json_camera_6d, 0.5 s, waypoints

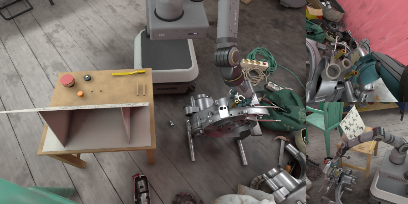R 335 -3 695, 3 53 85, 81 49 -33, 18, tips 12 23 104, 20 53 105, 6 54 105. Base. Camera 1099, -1 -48 -88
{"arm": {"position": [0.335, -0.003, 0.695], "rotation": [0.588, -0.695, 0.415, 0.809, 0.488, -0.329], "gripper": 0.018, "thumb": [0.012, 0.023, 0.104], "index": [0.020, 0.053, 0.105], "middle": [0.006, 0.054, 0.105]}, "base": [0.000, 0.000, 0.000]}

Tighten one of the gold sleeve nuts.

{"arm": {"position": [0.326, -0.017, 0.677], "rotation": [0.588, -0.695, 0.415, 0.809, 0.488, -0.329], "gripper": 0.019, "thumb": [0.012, 0.024, 0.104], "index": [0.020, 0.055, 0.105], "middle": [0.006, 0.055, 0.105]}, "base": [0.000, 0.000, 0.000]}
